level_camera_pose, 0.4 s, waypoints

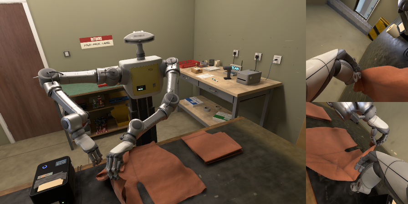R -359 630 692, 1 100 1, 77 0 -63, 44, tips 14 21 134, 25 81 135, 6 81 135, -11 82 131. L -207 575 520, -7 81 -59, 53 53 66, 0, tips 18 -46 132, 25 -60 135, 6 -58 134, -11 -56 131. Base. Camera 768, -3 42 91, 100 8 0
R410657423501600501577500437044t500500500i500500500m500500500r500500500 L448644380493581441553553566000t500500500i500500500m500500500r500500500 B500500500

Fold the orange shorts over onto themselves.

R413658428504600502564499423045 Lt500491496i499508497m500502499r500499499
